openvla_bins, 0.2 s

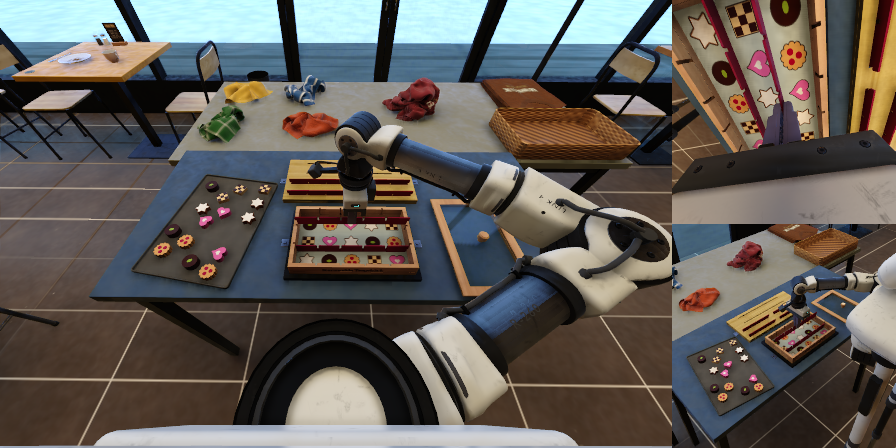R 39 -15 593, 0 62 79, 0 -79 62, 2. Base. Head 0 52. Camera 511, 0 -62 -78

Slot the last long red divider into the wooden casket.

128 134 134 128 129 129 0 128 128 128 128 128
